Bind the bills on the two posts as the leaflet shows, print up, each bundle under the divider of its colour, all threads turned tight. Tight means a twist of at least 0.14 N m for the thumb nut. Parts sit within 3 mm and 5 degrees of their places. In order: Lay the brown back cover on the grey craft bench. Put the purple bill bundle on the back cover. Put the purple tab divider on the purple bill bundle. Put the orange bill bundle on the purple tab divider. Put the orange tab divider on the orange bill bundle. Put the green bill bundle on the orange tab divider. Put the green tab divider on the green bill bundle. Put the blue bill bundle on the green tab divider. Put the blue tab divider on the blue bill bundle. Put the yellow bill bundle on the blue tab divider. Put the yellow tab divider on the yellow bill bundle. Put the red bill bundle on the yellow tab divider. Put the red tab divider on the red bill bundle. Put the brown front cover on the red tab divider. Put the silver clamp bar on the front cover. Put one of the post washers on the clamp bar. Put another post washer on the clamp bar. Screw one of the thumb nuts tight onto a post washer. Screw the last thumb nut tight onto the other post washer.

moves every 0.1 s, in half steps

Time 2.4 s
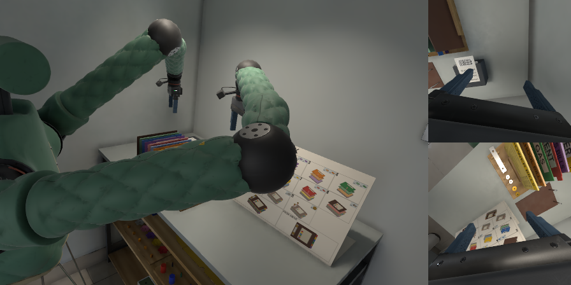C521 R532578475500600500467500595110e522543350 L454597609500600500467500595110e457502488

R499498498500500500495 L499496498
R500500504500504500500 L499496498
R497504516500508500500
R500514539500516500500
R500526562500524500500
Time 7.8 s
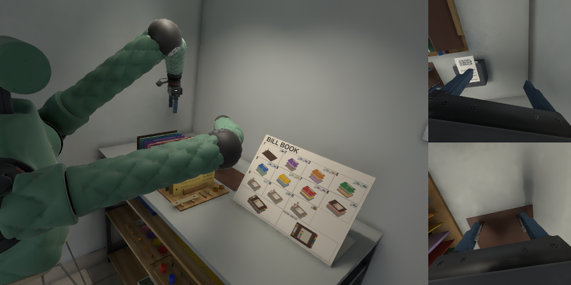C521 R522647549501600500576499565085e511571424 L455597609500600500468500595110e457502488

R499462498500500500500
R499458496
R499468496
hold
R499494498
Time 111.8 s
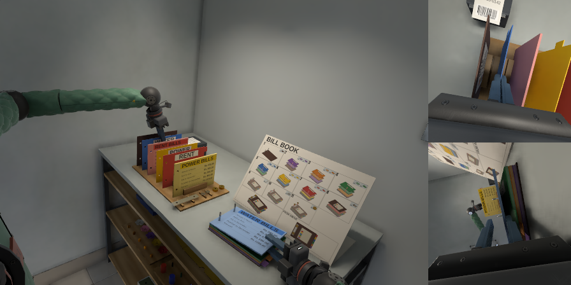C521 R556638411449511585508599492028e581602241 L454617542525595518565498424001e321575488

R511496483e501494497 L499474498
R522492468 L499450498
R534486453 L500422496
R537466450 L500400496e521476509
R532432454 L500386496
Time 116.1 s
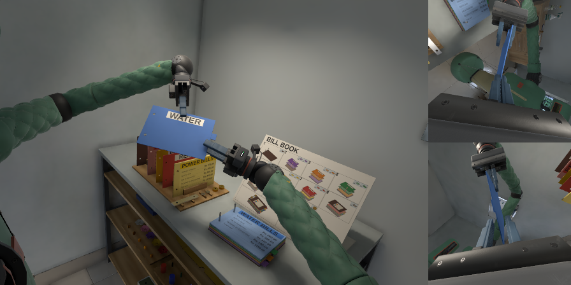C521 R501576440409473531498578562025e580608300 L483561457515562423502422438001e358575497

hold
hold
R500496496501502502475
hold
R499498496500500500500
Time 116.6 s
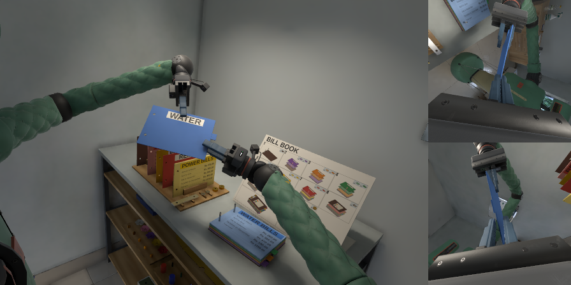C521 R501576439409472532498578562007e580609300 L483561457515562423502422438001e358575497

hold
hold
hold
L500496496499500498513
hold
R499498498
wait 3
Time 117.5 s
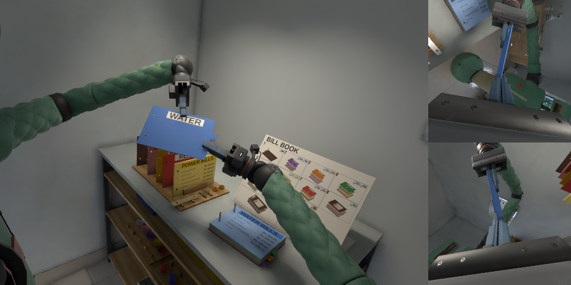C521 R501576439409472532498578562001e580609300 L483561457515562423502422438001e358575497

hold
hold
L499496498
L498488507
R502496495 L497480520
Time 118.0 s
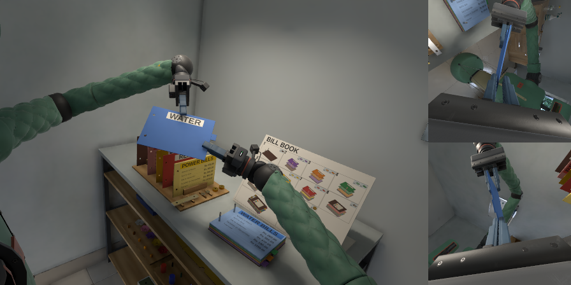C521 R501576440409473532498578562001e580609300 L483560458516562423501422438014e358575497

R510502492498502501500 L493472539503498501500
R520510486494506502500 L493472554510494503500
R538522475488512502500 L501500549518488504500
R555534464482516504500e513496431 L512536532526482505500e496488500
R569542457478518504500 L516554520529478504500
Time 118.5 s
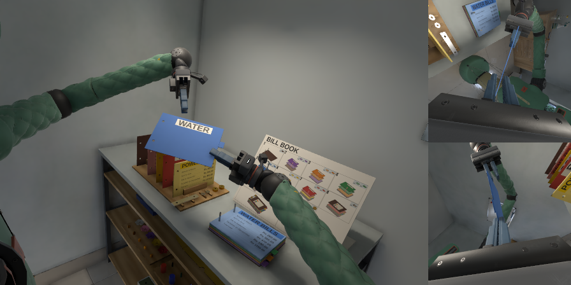C521 R508581435413474541501583555001e582608289 L483561469520570432509429430014e356571497

R577546454474520505500 L516556520531476503500
R578552452474522505500 L515558522532476505500
R579552453474522505500 L515556522532478505500
R581552453474524505500 L514556525532476505500
R582552452474524505500e501474416 L514556525532476505500
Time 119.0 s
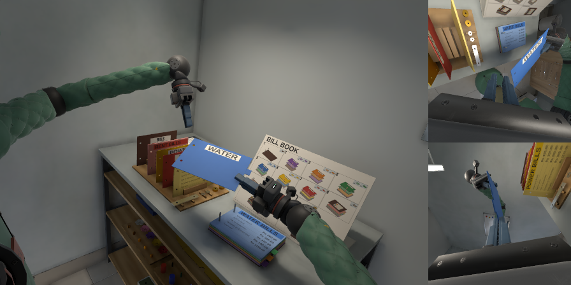C521 R529595423424483563506594533001e584604263 L487576476528587459528452417014e352570496

R580554451474522505500 L513554523530476506500
R580552451474522505500 L513554523529478504500
R580552451474522505500 L513554523531478503500
R578552452474522505500 L513552523532476505500
R573556456476520505500 L513552523532476505500e520500503
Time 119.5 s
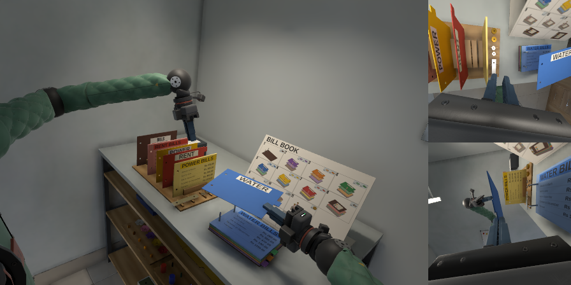C521 R551610411440497580505600508001e583596241 L491592482529595491548477415014e353571496

R562562462480518503500 L511552524530478506500
R543564473485512501500 L508546522527480505500
R525564482492506501500 L507542519525482504500
R511548494496504501500 L505530513518486502500
R501534497498502501500 L501518508513490501500
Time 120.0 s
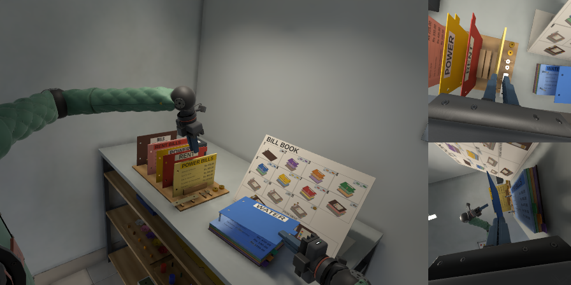C521 R562627405448505585503600496001e580597234 L493604488524595518563499422014e356572497

R497514499 L500506504
L498498501
hold
hold
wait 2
R496496501e505498513 L496498500
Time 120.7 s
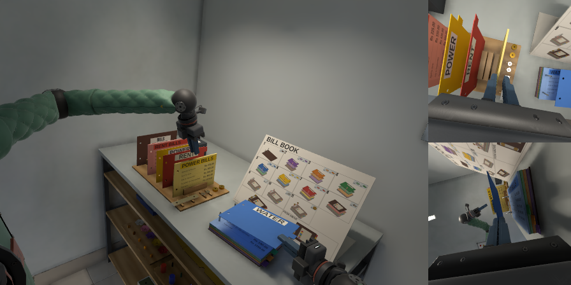C521 R562629404448506585503600495001e580598234 L494605489523595521564501424014e357572497

L496498501
R496496501 L496498501
hold
hold
hold
R486498509 L500504500
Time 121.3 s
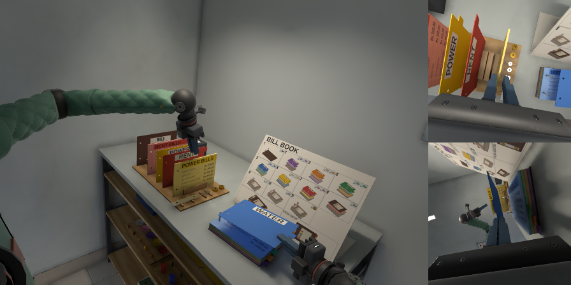C521 R562629405448506585503600495001e581597235 L493605489523595521565501424014e357572497

R476500522 L501512502497500499500
R469502526500502500500 L501518504
R472502523 L504520505
R483506513499502498500 L507528506
R493510505 L508534505
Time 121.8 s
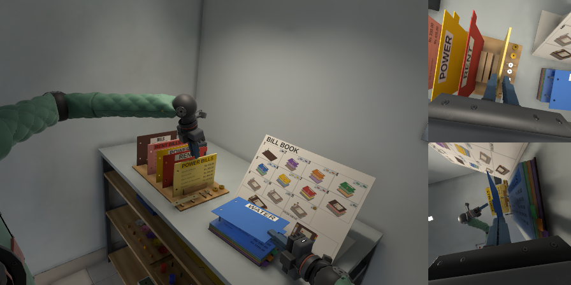C521 R556630410449506586504600495001e581599239 L495611490524595520565500424014e357574497

R498520501499500498500 L507532506
R499526498497500497500 L504522505
R497528499497500497500 L501510502
R497524499497500497500 L499502498
R497514499
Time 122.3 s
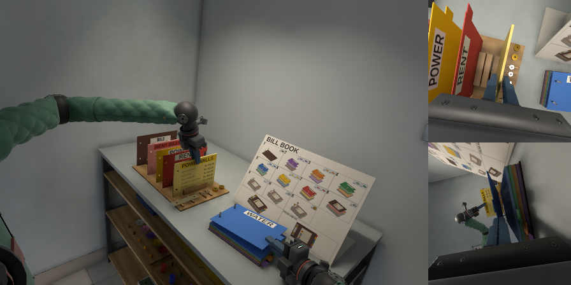C521 R555637411450509586506600493001e581601241 L496617492524595520565500424014e358577497

hold
hold
R499498498500500500520 L499498498500500500486
hold
hold
R497496499 L498496501
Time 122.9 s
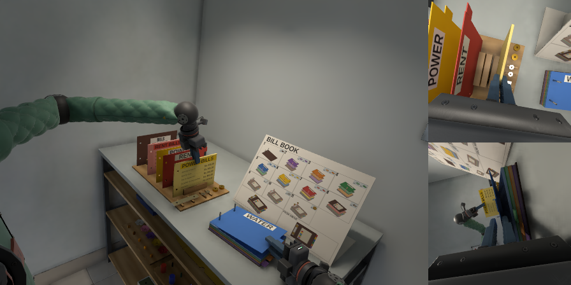C521 R556638411450510586506599492021e581601241 L496617491524595520565500424004e358577497

hold
hold
R501496497 L497494499
R507496489 L499484498e513492501
R515496477 L499468498
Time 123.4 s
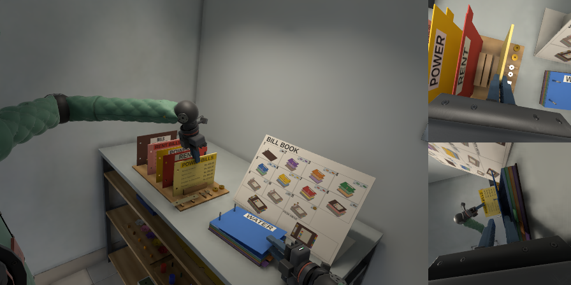C521 R557638409450510586506599492021e581601240 L496615492524595520565500424004e358576497

R526490462 L499442496
R535480451 L499420496
R533448451 L499404496
R521418464502498499500e502456476 L499394498
R498400488510492498500e507464495 L497390499
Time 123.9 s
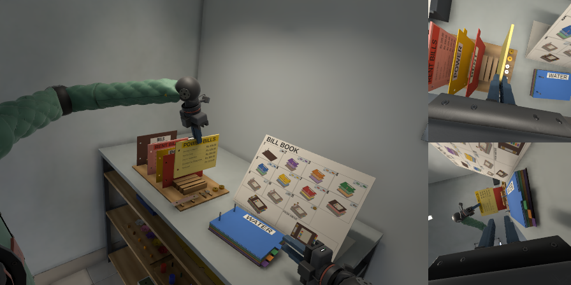C521 R564625399449509585507600494021e580593230 L496592491524595520565500424004e360568497

R472406511516486496500e509494524 L497394499
R447420535522480496500e513520553 L495398493496504500500
R433430549526476496500e516532571 L494406485489510498500
R426440553529476498500e515540586 L490438474480516497500
R422440555530476495500 L487466464474520495500
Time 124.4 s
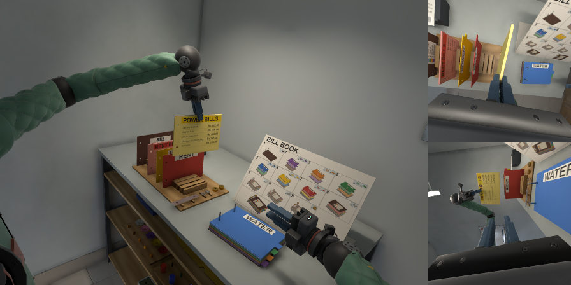C521 R549606410433493574509598517021e583595241 L495571487526596508558491419004e363560497

R423442552528476496500 L483486461472522493500
R423440552528474496504 L483488460470522494500
R427442551528476496500 L483488461470522494500e496514500
R429442550528476496500 L485488461470522494500
R429444550528476496500e498524614 L485486459471522496500
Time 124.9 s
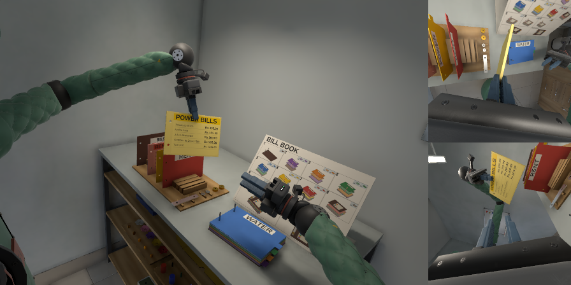C521 R529591424418480553506590544025e584604265 L491568477530592476539465415004e358564497

R428444548528476496500e494520615 L485486459471522496500
R433446544526478496500e491518612 L485486459470524494500
R442454539523480498500e489516600 L483486460470524494500
R459466526516486498500 L483484460470522494500
R473478514510490498500 L485484459471522496500
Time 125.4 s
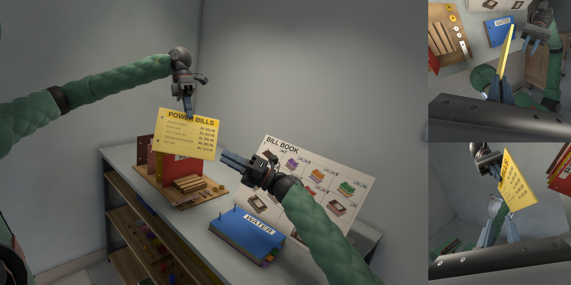C521 R515581434410474534499579561025e583607290 L487565467526580446519441421004e356569497

R489488504504496500500 L485482459473522495500
L485482459473522495500
L484484463473520495500
L486486469475518496500
L490490478482514498500
